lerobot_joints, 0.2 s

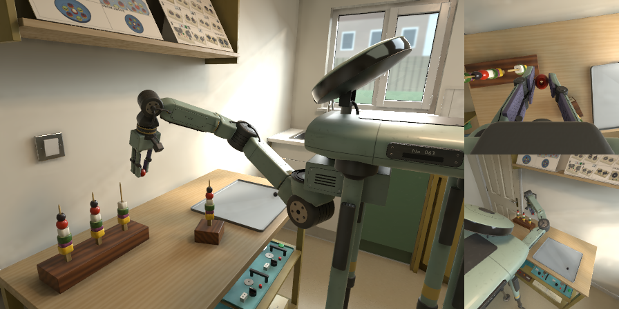R joints 24 118 -74 80 -83 103 -112, 777 183 264, 33 -5 -94, -14 -99 0, 26. Torso joints 618. Base. Camera 32 809 574, 49 -83 -27, -86 -52 1
{"j1.pos": 23.8, "j2.pos": 117.8, "j3.pos": -73.5, "j4.pos": 80.2, "j5.pos": -82.8, "j6.pos": 102.7, "j7.pos": -112.2, "grip.pos": 22, "t1.pos": 618.0, "forward.pos": 0.0, "left.pos": 0.0, "turn_left.pos": 0.0}

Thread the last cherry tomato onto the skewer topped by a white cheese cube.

{"j1.pos": 15.1, "j2.pos": 118.5, "j3.pos": -76.2, "j4.pos": 70.4, "j5.pos": -84.5, "j6.pos": 102.0, "j7.pos": -120.0, "grip.pos": 20, "t1.pos": 617.9, "forward.pos": -0.1, "left.pos": 0.2, "turn_left.pos": 0.0}
